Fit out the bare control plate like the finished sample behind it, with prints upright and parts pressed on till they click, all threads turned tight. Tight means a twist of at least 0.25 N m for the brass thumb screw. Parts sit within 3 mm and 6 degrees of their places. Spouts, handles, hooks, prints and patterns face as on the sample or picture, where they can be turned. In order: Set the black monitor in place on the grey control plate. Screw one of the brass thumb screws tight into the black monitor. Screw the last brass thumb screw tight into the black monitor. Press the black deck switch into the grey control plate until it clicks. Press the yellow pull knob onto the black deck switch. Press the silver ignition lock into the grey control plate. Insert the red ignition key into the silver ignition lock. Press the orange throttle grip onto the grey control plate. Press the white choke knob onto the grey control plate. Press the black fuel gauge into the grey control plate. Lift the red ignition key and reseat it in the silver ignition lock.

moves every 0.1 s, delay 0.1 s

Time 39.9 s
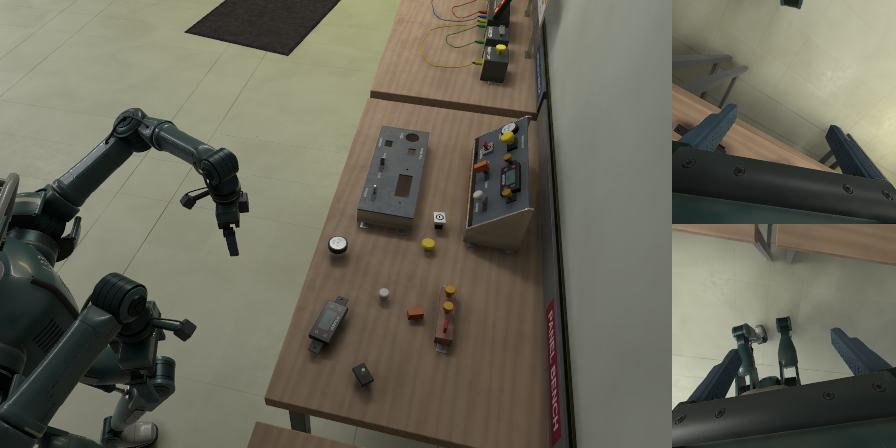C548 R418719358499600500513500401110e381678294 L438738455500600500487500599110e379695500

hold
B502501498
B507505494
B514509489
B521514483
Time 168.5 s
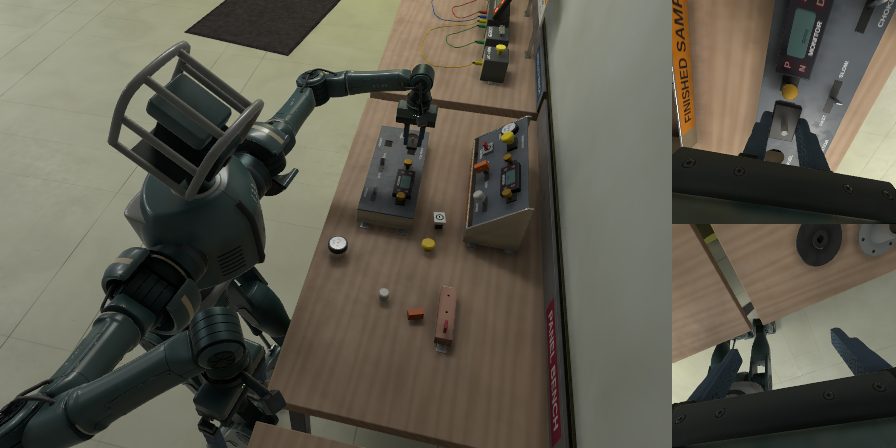C548 R461702332500600500461500408110e396681314 L556749558500600500403500523030e483707564

L509518532
L506517519
L503514508
L501508502
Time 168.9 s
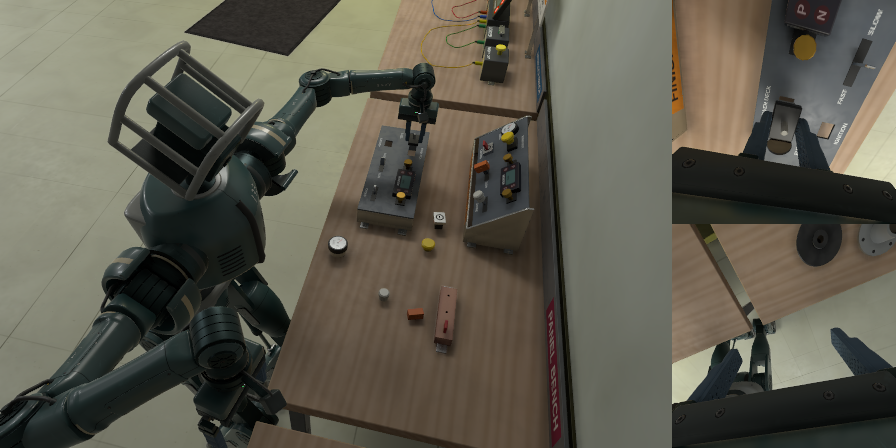C548 R461702332500600500461500408110e396681315 L559756568500600500403500523030e484707564

hold
hold
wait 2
L500502500
L499505500
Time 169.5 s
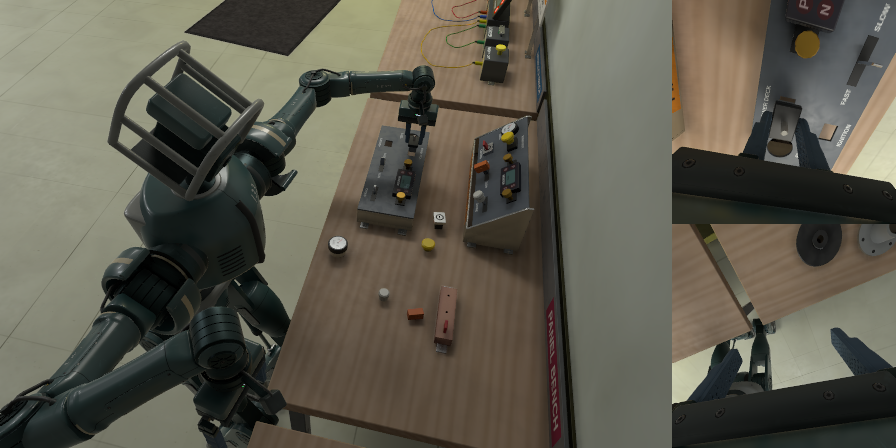C548 R461702332500600500461500408110e396681315 L559757568500600500403500523030e484707564

L499507500
L499507500
L500507500
L500506500
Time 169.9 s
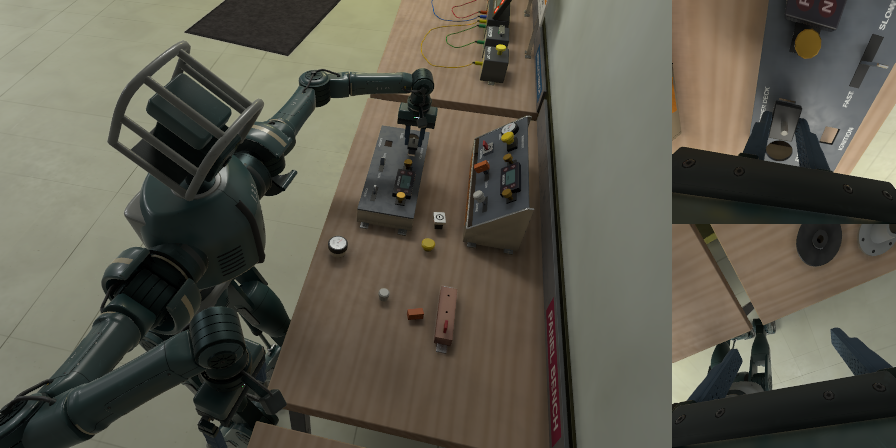C548 R461702332500600500461500408110e396681315 L558760568500600500403500523030e484707564

L500504500
hold
hold
hold
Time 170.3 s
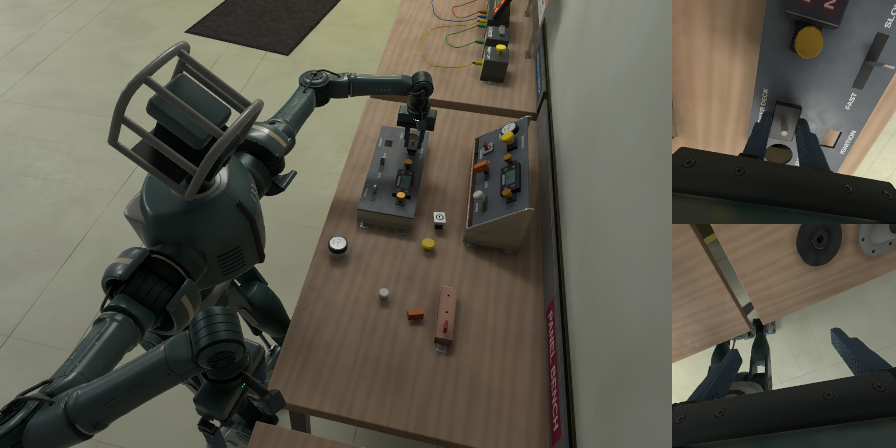C548 R461702332500600500461500408110e396681314 L558761568500600500403500523030e484707564

L501503500
L501507500
L501509500
L500510500
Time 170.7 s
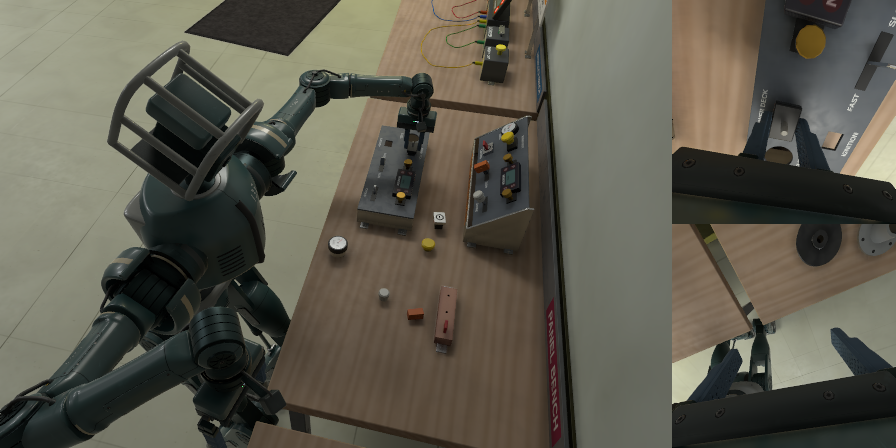C548 R461702332500600500461500408110e396681314 L558763568500600500403500523030e484707564

L500509500
L500509500
L501508500
L501510499
